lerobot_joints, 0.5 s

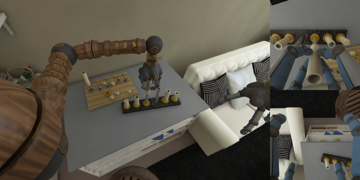R joints 68 98 -93 120 95 -83 -38, 584 -340 278, 2 -1 -100, 0 100 -1, 195, tips 0 -110 179, 109 0 179, 0 109 179, -109 0 179. L joints 43 81 -88 114 82 -96 57, 616 141 225, 0 0 -100, -97 23 0, 25, tips 0 21 179, 22 0 179, 0 -24 179, -23 0 178. Torso joints 386. Base. Head 22 50. Camera 109 28 806, 59 24 -77, 37 -93 0
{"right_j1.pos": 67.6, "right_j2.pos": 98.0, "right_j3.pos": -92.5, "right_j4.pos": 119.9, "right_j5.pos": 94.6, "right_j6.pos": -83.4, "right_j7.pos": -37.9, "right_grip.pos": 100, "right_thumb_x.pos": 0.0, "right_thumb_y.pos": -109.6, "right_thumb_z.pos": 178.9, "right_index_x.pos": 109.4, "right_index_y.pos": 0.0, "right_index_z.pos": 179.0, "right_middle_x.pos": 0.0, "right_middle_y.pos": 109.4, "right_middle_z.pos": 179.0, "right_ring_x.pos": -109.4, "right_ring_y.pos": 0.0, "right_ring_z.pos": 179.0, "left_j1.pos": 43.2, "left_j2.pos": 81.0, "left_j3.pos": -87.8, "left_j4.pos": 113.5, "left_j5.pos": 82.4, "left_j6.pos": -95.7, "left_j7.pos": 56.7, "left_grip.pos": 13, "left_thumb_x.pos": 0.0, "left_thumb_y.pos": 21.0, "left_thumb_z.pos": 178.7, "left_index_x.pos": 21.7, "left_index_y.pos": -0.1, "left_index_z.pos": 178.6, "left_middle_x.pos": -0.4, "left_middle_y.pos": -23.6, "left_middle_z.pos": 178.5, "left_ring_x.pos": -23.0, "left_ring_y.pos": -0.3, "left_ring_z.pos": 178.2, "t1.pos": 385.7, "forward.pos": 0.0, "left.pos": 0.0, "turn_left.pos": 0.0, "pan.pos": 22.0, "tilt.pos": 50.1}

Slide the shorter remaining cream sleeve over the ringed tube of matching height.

{"right_j1.pos": 67.6, "right_j2.pos": 98.0, "right_j3.pos": -92.5, "right_j4.pos": 119.9, "right_j5.pos": 94.6, "right_j6.pos": -83.4, "right_j7.pos": -37.9, "right_grip.pos": 100, "right_thumb_x.pos": 0.0, "right_thumb_y.pos": -109.6, "right_thumb_z.pos": 178.9, "right_index_x.pos": 109.4, "right_index_y.pos": 0.0, "right_index_z.pos": 179.0, "right_middle_x.pos": 0.0, "right_middle_y.pos": 109.4, "right_middle_z.pos": 179.0, "right_ring_x.pos": -109.4, "right_ring_y.pos": 0.0, "right_ring_z.pos": 179.0, "left_j1.pos": 43.7, "left_j2.pos": 76.3, "left_j3.pos": -94.8, "left_j4.pos": 111.5, "left_j5.pos": 75.4, "left_j6.pos": -90.7, "left_j7.pos": 55.2, "left_grip.pos": 5, "left_thumb_x.pos": 0.0, "left_thumb_y.pos": 9.1, "left_thumb_z.pos": 172.5, "left_index_x.pos": 4.7, "left_index_y.pos": 0.7, "left_index_z.pos": 169.6, "left_middle_x.pos": 0.5, "left_middle_y.pos": -5.8, "left_middle_z.pos": 169.2, "left_ring_x.pos": -7.0, "left_ring_y.pos": -1.0, "left_ring_z.pos": 170.1, "t1.pos": 385.7, "forward.pos": 0.0, "left.pos": 0.2, "turn_left.pos": 0.0, "pan.pos": 22.0, "tilt.pos": 50.1}
